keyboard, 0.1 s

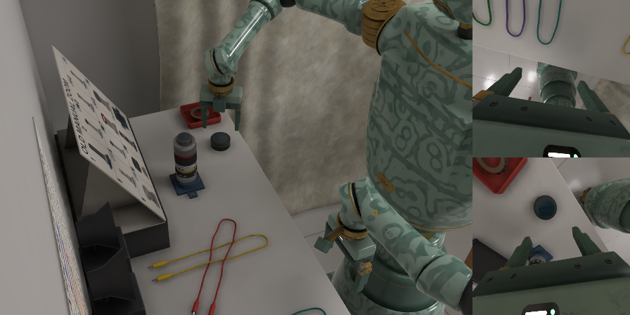R -23 961 1172, 0 100 0, 100 0 -10, 80. L 252 956 693, 0 100 0, -40 0 92, 110. Base. Camera 1874, 1 68 73, 100 -2 0

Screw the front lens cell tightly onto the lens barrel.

R> f12 w11 q7
